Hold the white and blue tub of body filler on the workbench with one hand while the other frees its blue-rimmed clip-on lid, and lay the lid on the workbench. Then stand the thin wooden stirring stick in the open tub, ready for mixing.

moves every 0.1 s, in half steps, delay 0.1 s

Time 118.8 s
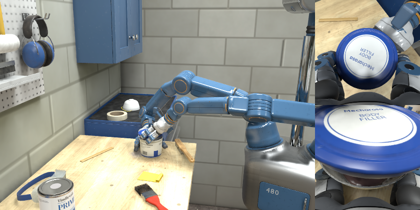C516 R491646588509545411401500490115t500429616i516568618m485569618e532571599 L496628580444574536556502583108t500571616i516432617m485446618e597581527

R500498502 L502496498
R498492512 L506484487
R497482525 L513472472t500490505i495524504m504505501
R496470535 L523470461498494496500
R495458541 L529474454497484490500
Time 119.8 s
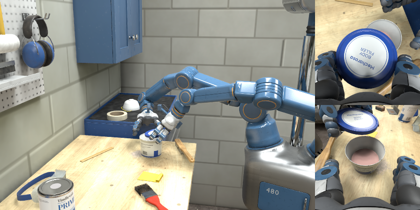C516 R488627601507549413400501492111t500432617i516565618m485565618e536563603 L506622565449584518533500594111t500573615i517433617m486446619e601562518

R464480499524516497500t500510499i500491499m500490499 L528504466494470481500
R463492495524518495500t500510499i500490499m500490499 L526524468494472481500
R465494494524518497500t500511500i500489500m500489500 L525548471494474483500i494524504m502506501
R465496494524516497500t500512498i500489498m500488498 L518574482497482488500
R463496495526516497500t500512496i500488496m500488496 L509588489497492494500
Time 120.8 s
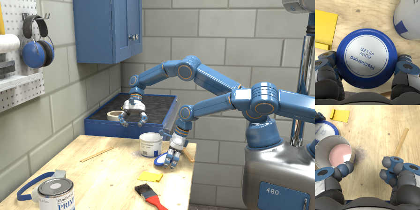C516 R469622599490582443403504523049t500464609i515535610m485535610e535552590 L514646555464593500504502600110t500573615i516433617m485446619e598570520

R467500494522516497500i500498499m500497499 L500504500i494525503
R479500497514508498500t500502499m500497499
R492500499t500504499i500495499m500496499e503498508
Rt500504498i500497499e509496521
R500500502500500500500t500503500i500498500m500498500e511494521
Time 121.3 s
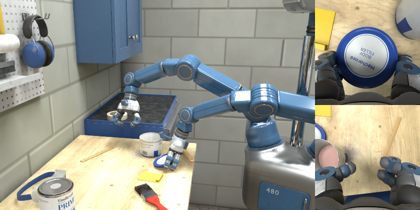C516 R462622598486590458406502534042t500467608i515531609m485531609e534551585 L514648555464593499504502600111t500573615i516433617m485447619e598571520

R498500498504502500500t500503499i500498500m500498500e508494515 L500502500t500492504i497518504m502504501
R483498496512508499500t500505498i500496499m500496499e502498498 Lt500498501i499505502m501501500
R469500496520514498500t500501500i500499500m500499500e492504481 Lt500501500i500499500m500499500
R463502493524516497500t500499500 Lt500501499i499499500m500499500
R463504493526516497500t500498501 Lt500502499i499499500m500498500
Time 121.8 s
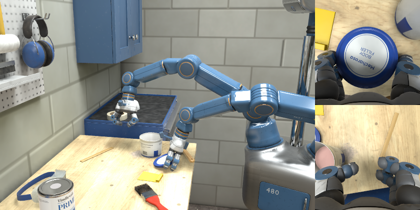C516 R458622597485593466408500539033t500472607i515528609m485528609e535550586 L514648555464593499504502600113t500574614i517432617m485446619e598571520

R463510495526518497500 Lt500502499i499498501m500497501
R463518495524518497500 L500498500t500506496i499494498m500490500
R463530495524516497500 L500482500t500509493i498490495m500477494
R463538495524516497500 L502460498500500502500t500507494i499493496m500478492
R467540494522514497500 L509442489500500504500t500502498i499496498m500486494
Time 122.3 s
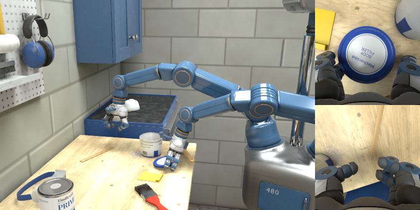C516 R447627595485599494416491554036t500470608i515528609m485528609e527562576 L514645555464593499504502600114t500581610i516424614m485431618e598568520

R471536496520512498500 L518436480501502506500t500498501
R479528497514510498500 L528432462501502510500t500496503e535416457
R487518496508506499500 L540430449502500514500
R496508500 L547432442502500516500
R498502500502500500500 L547434442502500516500
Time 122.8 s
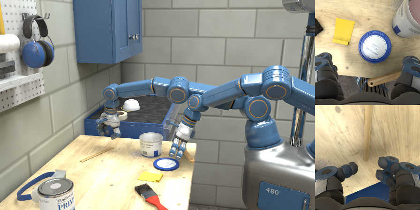C516 R441635594488599508421485560036t500470608i515528609m485528609e523575574 L520629547456590501504502600114t500580610i515422613m485422613e606550510

L543438444504500516500
L540446451502502514500
L530460464501502510500
L519472477501500506500
R500500502 L509488489
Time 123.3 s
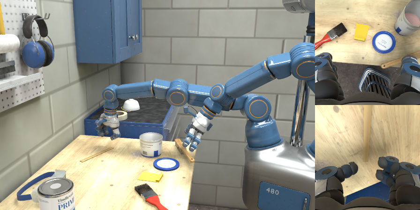C516 R441635594488599509421485560036t500470608i515528609m485528609e523577574 L532613533443582503505500600114t500579611i515422613m485422613e622532499

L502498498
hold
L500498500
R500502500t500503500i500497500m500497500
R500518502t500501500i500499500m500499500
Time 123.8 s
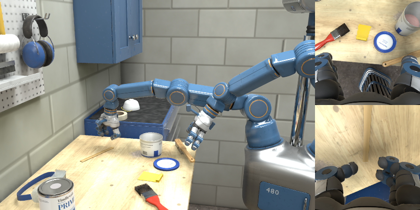C516 R441635594488599509421485560036t500470608i515528609m485528609e523576574 L533612531443582503505500600114t500579611i515422613m485422613e624530498

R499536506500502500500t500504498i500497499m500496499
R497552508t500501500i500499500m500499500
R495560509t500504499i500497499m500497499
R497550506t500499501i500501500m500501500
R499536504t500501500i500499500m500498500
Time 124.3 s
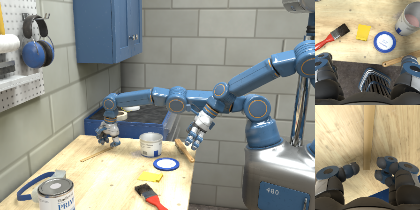C516 R440649596488599509422485560029t500474607i515525609m485525609e522588576 L533612531443582503505500600114t500579611i515422613m485422613e624530498

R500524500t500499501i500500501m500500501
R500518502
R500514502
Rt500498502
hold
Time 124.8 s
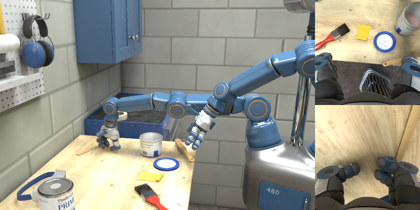C516 R440651596488599509422485560028t500475606i515526609m485525610e522592577 L533611531443582503505500600114t500579611i515422613m485422613e624530498

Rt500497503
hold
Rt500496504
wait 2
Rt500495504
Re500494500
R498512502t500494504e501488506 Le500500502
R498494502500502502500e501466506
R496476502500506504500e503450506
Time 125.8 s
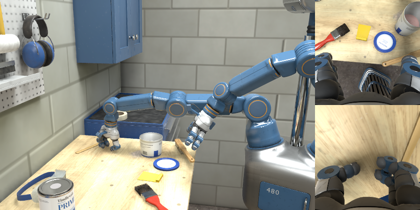C516 R440651596488599509422485560029t500475607i515526609m485525610e522590577 L533611531443582503505500600114t500579611i515422613m485422613e624530498

R492472499500514512500t500495503
R490478497499522520500t500501499
R488486500497526525500t500503498
R486488502497528525500t500504497
R486490502497528525500
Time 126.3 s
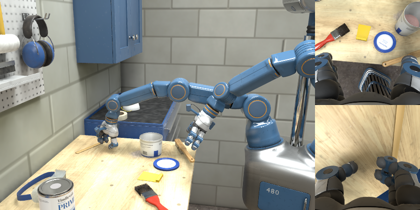C516 R437646596474596511438475574032t500471609i515526609m485525610e525570577 L533611531443582503505500600114t500579611i515422613m485422613e624530498

R488490500497528525500
R488488500497528525500
R486488500497528525500
R486490502497528525500
R488492500497528525500
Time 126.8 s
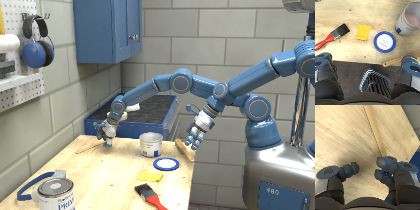C516 R434643596458589517464466587030t500473608i515526609m485525610e526563574 L533611531443582503505500600114t500579611i515422613m485422613e624530498

R488490500497528525500
R486490500497528525500
R486492500497530525500
R486492500497530525500
R488492500497528525500
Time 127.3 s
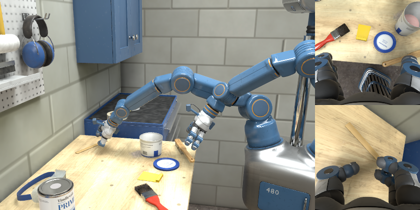C516 R430641596444578528498465594030t500473608i515526609m485525610e526561564 L533611531443582503505500600114t500579611i515422613m485422613e624530498

R486490500497528525500
R488490500497528525500
R488492500499526522500
R490494499500518516500
R494494499499512510500
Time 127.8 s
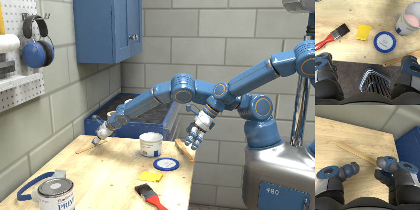C516 R426638596437565542530471591030t500473608i515526609m485525610e525568549 L533611531443582503505500600114t500579611i515422613m485422613e624530498

R498496502499508506500
hold
R500500500
hold
hold
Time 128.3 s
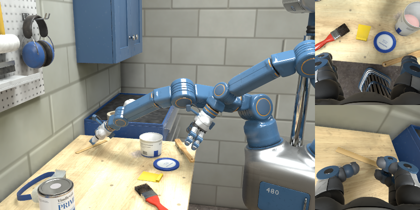C516 R425638596436562546537473589030t500473608i515526609m485525610e525571546 L533611531443582503505500600114t500579611i515422613m485422613e624530498

R489502511
R475504523500502502500e488524534
R458510535
R449514543500502500500
R458528535500502500500
